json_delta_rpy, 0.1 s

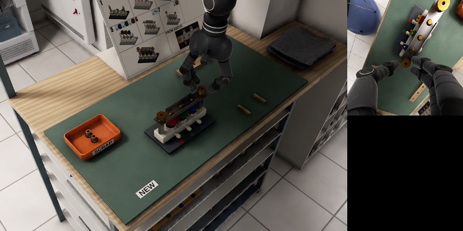R 714 -96 138, 4 1 -100, 93 36 4, 28, tips 0 -26 177, 15 24 178, -15 24 178. Base. Camera 297 534 785, 44 -54 -72, -75 -66 4

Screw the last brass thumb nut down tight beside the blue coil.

{"arm": {"position": {"x": 0.5, "y": -0.9, "z": 0.1}, "rotation": {"roll": 0.0, "pitch": 0.0, "yaw": 10.2}}}
